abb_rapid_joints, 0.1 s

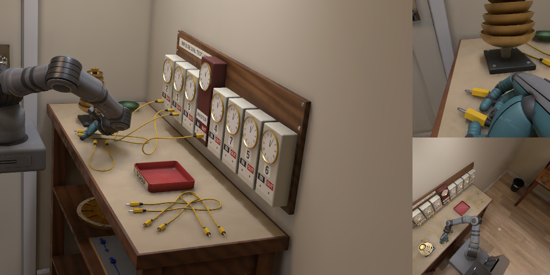R joints 61 65 58 114 -2 55 -55, 326 100 -1, -67 32 -67, 42 91 0, 9, tips 15 24 91, 15 55 91, 5 37 62. Torso joints 533. Base. Camera -142 -1950 760, 39 86 -33, 92 -38 9
MoveAbsJ [60.6,64.8,57.7,113.9,-2.2,55.2,-54.7], vmax, fine, tool0;
g_MoveTo 9.3;
Set_thumb [14.8,24.1,90.5];
Set_index [14.5,54.9,91.2];
Set_middle [5.4,37.1,61.8];
Set_torso [533.1];
Set_base [0.0,0.0,0.0];

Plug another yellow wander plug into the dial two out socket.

MoveAbsJ [60.3,65.3,57.1,113.7,-2.6,54.8,-55.0], vmax, fine, tool0;
g_MoveTo 7.5;
Set_thumb [13.8,22.1,90.5];
Set_index [14.5,50.9,91.2];
Set_middle [5.4,37.0,62.5];
Set_base [0.0,-0.1,0.0];
